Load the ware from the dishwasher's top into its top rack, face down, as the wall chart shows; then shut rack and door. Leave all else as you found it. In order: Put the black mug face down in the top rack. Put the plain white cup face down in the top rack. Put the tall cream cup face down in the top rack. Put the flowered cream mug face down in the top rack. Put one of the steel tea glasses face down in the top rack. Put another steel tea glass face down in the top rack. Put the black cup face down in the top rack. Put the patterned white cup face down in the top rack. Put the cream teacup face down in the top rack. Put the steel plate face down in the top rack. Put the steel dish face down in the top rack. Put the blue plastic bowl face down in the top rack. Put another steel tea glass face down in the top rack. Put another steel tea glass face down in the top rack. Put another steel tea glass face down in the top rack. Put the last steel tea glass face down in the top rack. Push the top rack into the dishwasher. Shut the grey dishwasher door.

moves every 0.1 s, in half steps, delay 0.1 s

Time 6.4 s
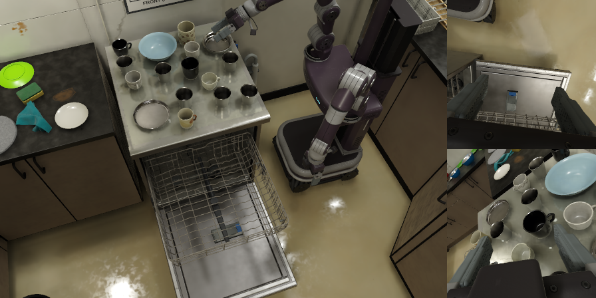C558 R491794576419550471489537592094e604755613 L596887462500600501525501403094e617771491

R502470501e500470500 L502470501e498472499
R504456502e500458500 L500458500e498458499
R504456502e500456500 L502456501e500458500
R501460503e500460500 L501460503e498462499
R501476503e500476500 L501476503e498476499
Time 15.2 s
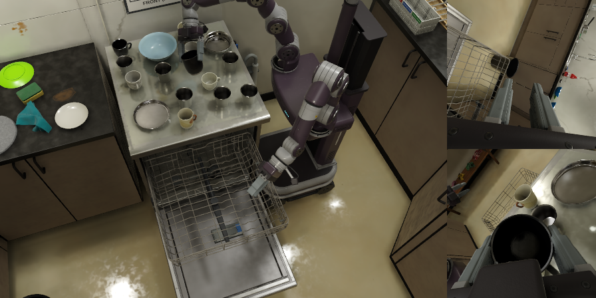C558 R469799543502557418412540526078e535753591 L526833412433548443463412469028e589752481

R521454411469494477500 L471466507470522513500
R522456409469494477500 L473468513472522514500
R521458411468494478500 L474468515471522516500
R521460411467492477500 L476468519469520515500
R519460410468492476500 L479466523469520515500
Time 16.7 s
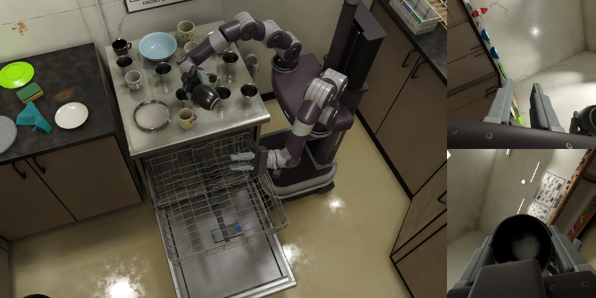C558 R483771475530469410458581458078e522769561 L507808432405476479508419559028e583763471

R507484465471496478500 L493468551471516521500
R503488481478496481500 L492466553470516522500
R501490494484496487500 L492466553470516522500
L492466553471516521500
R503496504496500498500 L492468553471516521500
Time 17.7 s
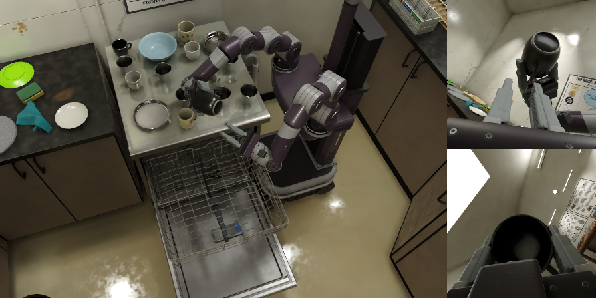C558 R484768466525444421475575439078e521777551 L500791458422444528551471581028e575769470

L488482523484508512500
L493488512
hold
L504498502499500502500
hold
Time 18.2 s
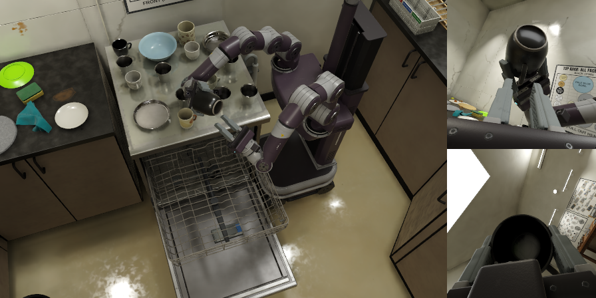C558 R484768466525444421475575439078e521777551 L497786463429441540557485581028e572770470

L501498503500500500500
L497496505
L487486516501500498500
L474474527504500497500
L470470527
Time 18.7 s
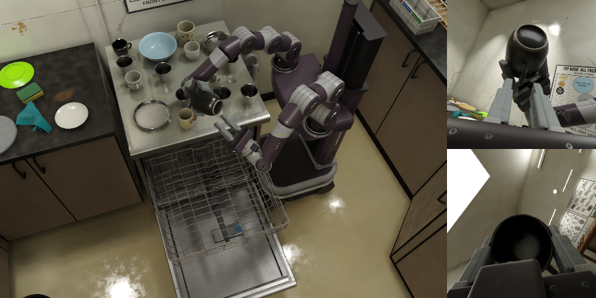C558 R484768466525444421475575439078e521777551 L496786463430441540557485581028e571770471

L472474521
L477478517
L482480513
L490488510
hold
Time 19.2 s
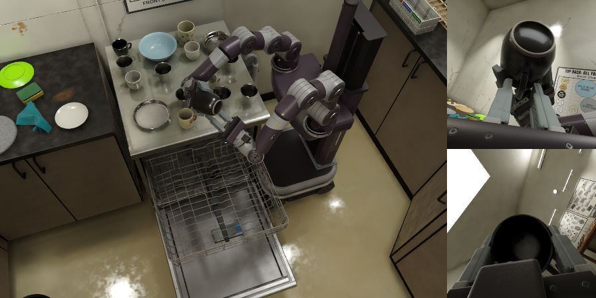C558 R484768466525444421475575439078e521777551 L489779468429441539557484580028e570767475

L501498503
L502498501498498499472
hold
hold
hold
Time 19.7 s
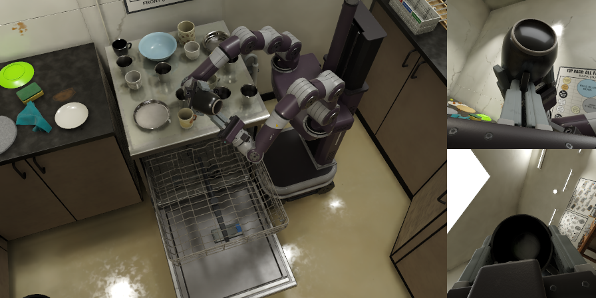C558 R484768466525445420475576440078e522777552 L488780468429442538556484581008e570767475

hold
L502494505502502501500
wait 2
R502500501497500501516
hold
L501496503
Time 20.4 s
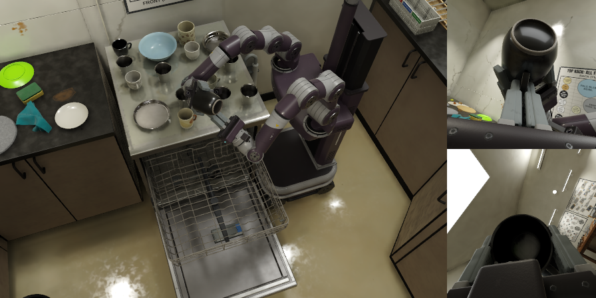C558 R484768466525445420475576440089e522777552 L488779469429441538556484581008e570767476

hold
hold
hold
R501500507
R497510523
R492524541
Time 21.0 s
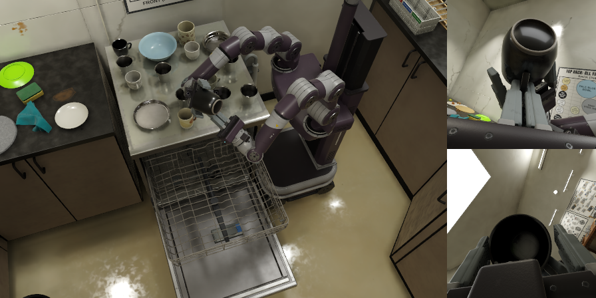C558 R484768467525444421475575439094e521777551 L488779469429441538557484581008e570767475

R486538559504500505500
R484546571510500510496 L502494501
R484550584518500517500 L508484486
R485554594524500522500 L511474467498500499500
R488554603529500527500 L511472451496496491500
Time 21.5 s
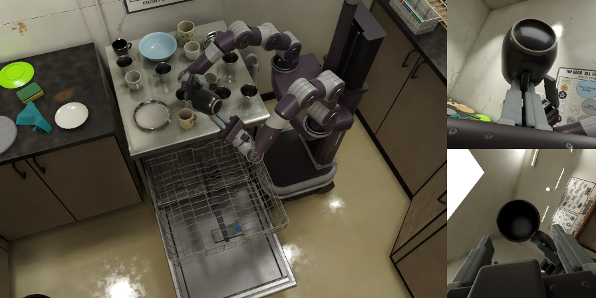C558 R480779482528452417470578445090e518776560 L489778467429441538557484581008e570767475

R489550601530500528500 L505480444493492480500
R491546604529500530500 L494502444490490472500
R492544607529500530500 L483530452489490467500
R491544609530500528500 L471554461489488467500
R493542610530500528500 L466572470489488467500
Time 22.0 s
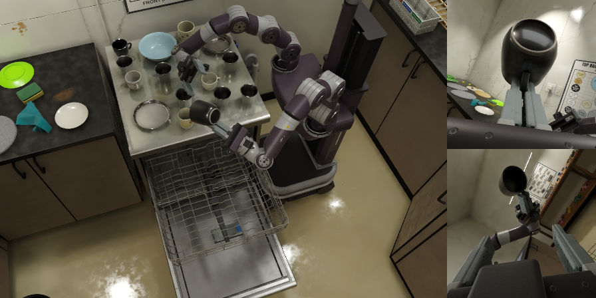C558 R476792509535482408449579466090e515771577 L488778453417459538549479585008e576763472

R493540610530500528500 L460586478490488465500
R494538608530500528500 L457594483490488465500
R495538611530500528500 L456604490489488467500
R495536611532502529500 L455606494488488468500
R493534610532502529500 L456606497488490468500
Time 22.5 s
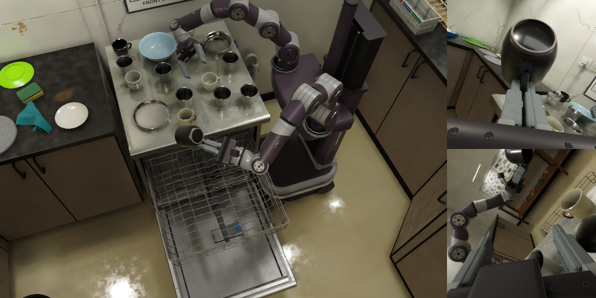C558 R473803538534516407430570486090e517768592 L477801447405491531532474591008e572767468

R494534608530500528500 L458608498489490469500
R493532605531500526500 L458608498491490470500
R493532605533500527500 L459608500490490472500
R494530604532502529500 L462606502488490471500
R494528599530502528500 L464606503490490472500
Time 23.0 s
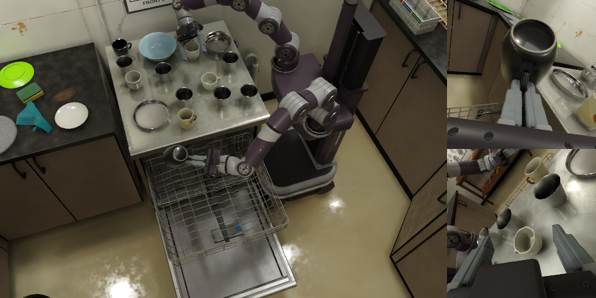C558 R470812567524547415414552504090e521765602 L464830445405521522517475595008e562775466

R494526595531500526500 L464606503489490474500
R493524592533500527500 L464610503489490474500
R493522585532502529500 L467608503489490474500
R493520576530502528500 L470606504489490474500
R493516567531502526500 L473608504490490472500
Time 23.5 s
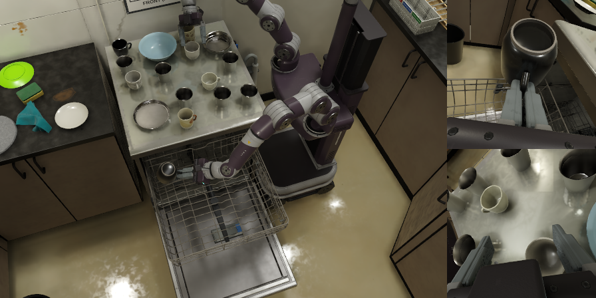C558 R468820591508572431405526516090e526762608 L454859445413547511503481598008e550787466

R495514556531502526500 L475608505490490472500
R496508537524502522500 L479610505491490475500
R498502520519500515500 L484610505491490475500
R501498507511500508500 L489606503491490475500
R501498503 L494602503490492476500
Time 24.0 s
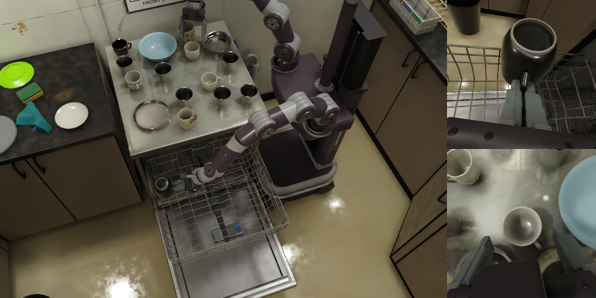C558 R466823603491585449402502520090e533757608 L448889446428569500490489599008e537804468

L500580504491494484500
L503556504494496490500
L501526503
L502508501500500500500
hold
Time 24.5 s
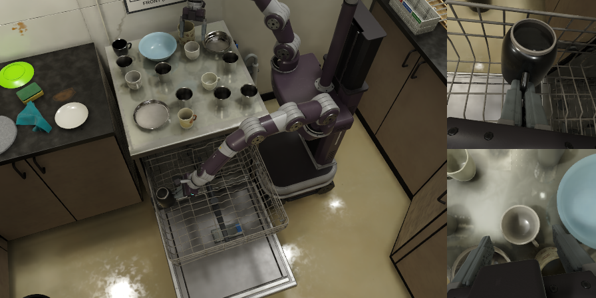C558 R466823604489586450402500520090e534756607 L447909446439579492484497599008e530816470

L502496501
hold
hold
R503498499
R504498497
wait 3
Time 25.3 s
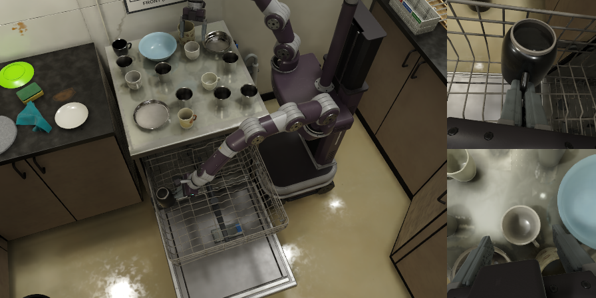C558 R466823603489586450402500520090e534756607 L447909446439579493484497599008e530816470

R499520488 L506514497499496502500
R497542476500502500500 L513530493497494501500
R497548471501502498500 L512536495498496499500
R497540476 L506530497
R499532481 L504526500
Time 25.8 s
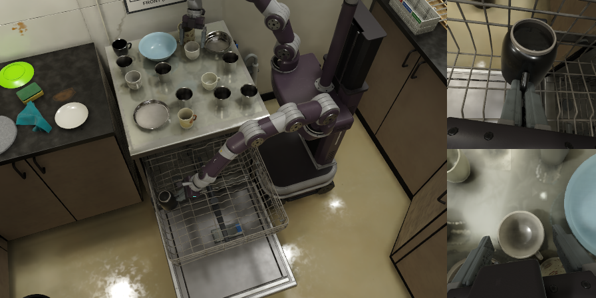C558 R465832599490586451402500521090e533757606 L449915446440579490481498598008e530820470

R501526485 L504520502
R502514492 L502508501
R502504496
hold
R503498499500500500460
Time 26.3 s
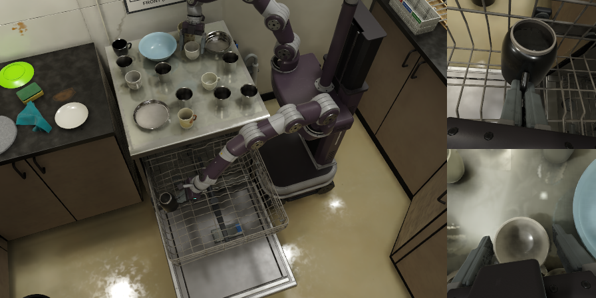C558 R465837596490586451402500521090e531758605 L449919446440579490481498598008e530825470

R503498499500500500460
R502498501500500500460
R502498501500500500490
R502498501502500501490 L502498501500500500518
R503498499502500501490
hold
